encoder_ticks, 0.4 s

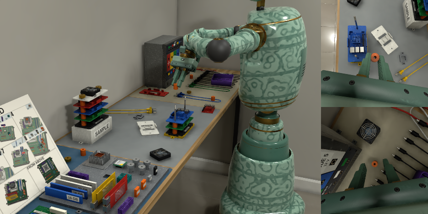R joints 71 49 -70 111 92 -121 -39, 513 -284 90, 28 -26 -93, -69 -72 -1, 41. L joints 108 84 -104 142 116 -142 5, 347 439 184, 14 56 -82, 97 -24 0, 18. Torso joints 291. Base. Camera -250 2050 698, 36 -87 -34, -92 -39 1
2853,2610,1247,3313,3091,672,1606,41,3282,3004,868,3659,3370,427,2108,18,291,0,0,2048

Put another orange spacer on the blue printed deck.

2853,2609,1247,3312,3091,672,1606,41,3267,3180,898,3595,3296,471,1971,14,291,0,0,2048
